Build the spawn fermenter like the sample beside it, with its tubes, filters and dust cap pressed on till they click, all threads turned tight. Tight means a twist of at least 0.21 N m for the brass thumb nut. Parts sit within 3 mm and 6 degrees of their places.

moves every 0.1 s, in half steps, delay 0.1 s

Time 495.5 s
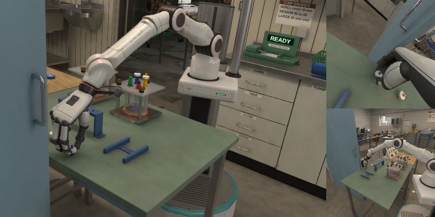C522 R437647501500600501440501420022t521545676i534589678m509587677r486557588l470557579e513539603

Rt502512497r500501496l500501497
R501486501m500495498r499501496l500501497
R503468503r499501496l500501497
R501444507t501513497i499492498l500501497
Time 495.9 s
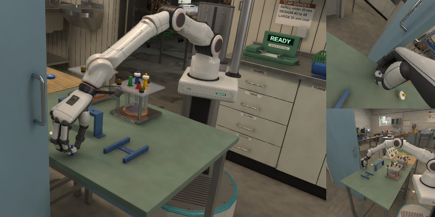C522 R437645501499600501440501420021t521545676i534589678m509587677r486558583l470558575e513538604

R501428516500498500500r500502498
R500422535500494500500t502514496r500502498
R499424561500490500500t502515496i498492498m500494498l500501499
R495438583501488499500r499502499
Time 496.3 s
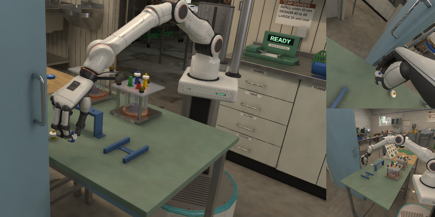C522 R436630506499600501443500418021t521546677i534589678m509587677r486559580l469559573e516525610

R494454597500484497500
R495468605500482497500
R494472609501482499500
R495472607501484499500
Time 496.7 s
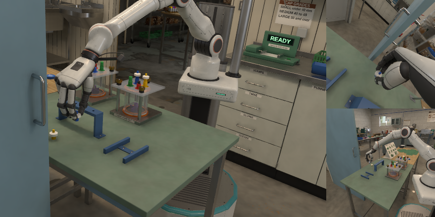C522 R435622524498600500451499413021t521546677i534589678m509588678r485561580l469560572e517514621

R495474607503484497500
R495472607503482497500
R495472607502482496500
R495472607502484496500
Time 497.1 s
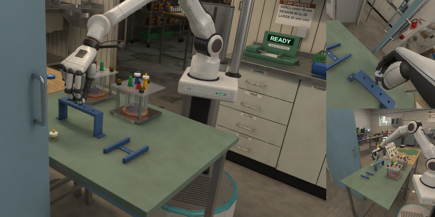C522 R434615550498600500464500407021t521546677i534589678m509588678r485561580l469560572e519503636

R494474609503484497500
R494472609501482499500
R495472607501482499500
R494472606503482497500
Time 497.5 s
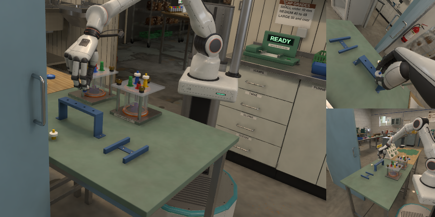C522 R432610570498600500474499403021t521546677i534589678m509588678r485561580l469560572e520499644

R495472607503482497500
R494474609503484497500
R495474607502484496500
R494472606502482496500
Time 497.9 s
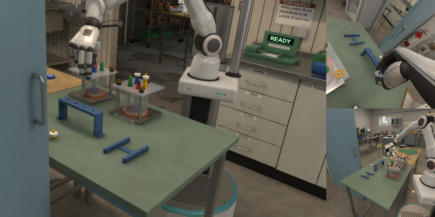C522 R431604592498600500487500401021t521546677i534589678m509588678r485561580l469560572e521496653

R494472606503482497500
R494474606503484497500
R494474606503484497500
R494474609503482497500
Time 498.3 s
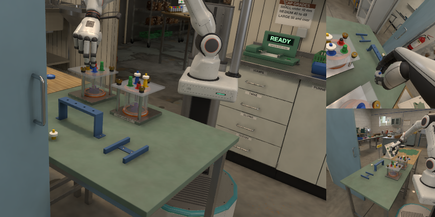C522 R429597618498600499501499400021t521546677i534589678m509588678r485561580l469560572e520496663

R494476606503482497500
R495494589503486497500
R497528559503492497500
R502540528503496497500
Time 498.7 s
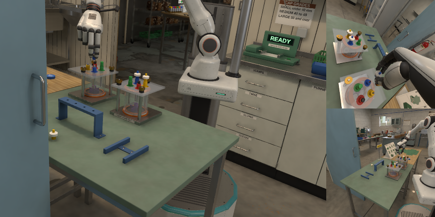C522 R427595638499600499512499401021t521546677i534589678m509587678r485561580l469560572e517498668

R502524509
R501504501
hold
hold
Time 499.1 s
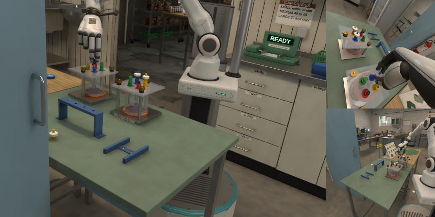C522 R428599640500600500514500401021t521546677i534589678m509587678r485561580l469560572e515499669

hold
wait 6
R503498497
hold
hold
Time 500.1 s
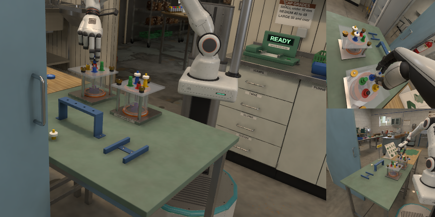C522 R428599640500600500514500401021t521546677i534589678m509587678r485561580l469560572e515499669

hold
R501502499
R501506499501498499500
R503506500504498499500
R503504500
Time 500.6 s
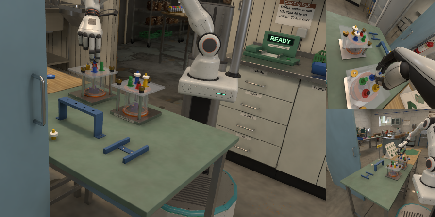C522 R428601640500600502515502401021t521546677i534589678m509587678r485561580l469560572e515499668

R501502499
R501504499
R501504499
R503504500t502514496i499491497m499494498
